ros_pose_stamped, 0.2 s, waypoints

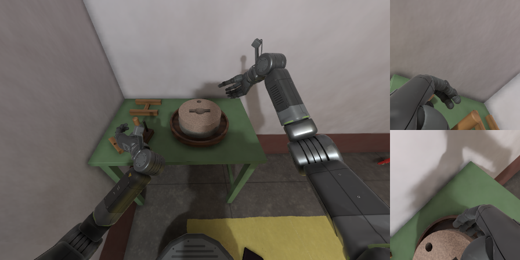R 729 -135 224, 25 82 -52, 58 -55 -60, 76, tips 15 1 124, 21 92 126, 4 92 125, -13 92 122, -27 93 108. L 541 263 149, 97 7 -24, 7 -100 0, 42, tips 15 -18 124, 24 -76 125, 6 -75 125, -10 -40 66, -21 -40 60. Base. Camera 145 14 551, 69 -1 -73, -1 -100 1
right_pose: {position: {x: 0.7291, y: -0.1345, z: 0.2240}, orientation: {x: -0.843, y: -0.216, z: -0.257, w: 0.420}}
right_gripper: {position: 0.0757}
right_thumb: {thumb_x: 0.0153, thumb_y: 0.0013, thumb_z: 0.1243}
right_index: {index_x: 0.0207, index_y: 0.0922, index_z: 0.1257}
right_middle: {middle_x: 0.0041, middle_y: 0.0919, middle_z: 0.1253}
right_ring: {ring_x: -0.0130, ring_y: 0.0925, ring_z: 0.1215}
right_little: {little_x: -0.0271, little_y: 0.0925, little_z: 0.1080}
left_pose: {position: {x: 0.5415, y: 0.2629, z: 0.1488}, orientation: {x: -0.788, y: -0.028, z: -0.614, w: 0.023}}
left_gripper: {position: 0.0420}
left_thumb: {thumb_x: 0.0153, thumb_y: -0.0185, thumb_z: 0.1244}
left_index: {index_x: 0.0238, index_y: -0.0756, index_z: 0.1250}
left_middle: {middle_x: 0.0063, middle_y: -0.0754, middle_z: 0.1254}
left_ring: {ring_x: -0.0099, ring_y: -0.0401, ring_z: 0.0664}
left_little: {little_x: -0.0215, little_y: -0.0395, little_z: 0.0599}
base: {forward: 0.0000, left: 0.0000, turn_left: 0.000}

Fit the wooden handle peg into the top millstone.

right_pose: {position: {x: 0.7292, y: -0.1344, z: 0.2241}, orientation: {x: -0.843, y: -0.216, z: -0.257, w: 0.420}}
right_gripper: {position: 0.0759}
right_thumb: {thumb_x: 0.0147, thumb_y: 0.0019, thumb_z: 0.1243}
right_index: {index_x: 0.0210, index_y: 0.0918, index_z: 0.1257}
right_middle: {middle_x: 0.0041, middle_y: 0.0921, middle_z: 0.1253}
right_ring: {ring_x: -0.0130, ring_y: 0.0927, ring_z: 0.1215}
right_little: {little_x: -0.0274, little_y: 0.0939, little_z: 0.1072}
left_pose: {position: {x: 0.5553, y: 0.2650, z: 0.1440}, orientation: {x: -0.789, y: -0.028, z: -0.614, w: 0.022}}
left_thumb: {thumb_x: 0.0153, thumb_y: -0.0180, thumb_z: 0.1243}
left_index: {index_x: 0.0238, index_y: -0.0755, index_z: 0.1255}
left_middle: {middle_x: 0.0063, middle_y: -0.0752, middle_z: 0.1255}
left_ring: {ring_x: -0.0099, ring_y: -0.0409, ring_z: 0.0660}
left_little: {little_x: -0.0213, little_y: -0.0395, little_z: 0.0600}
base: {forward: 0.0001, left: 0.0000, turn_left: 0.000}
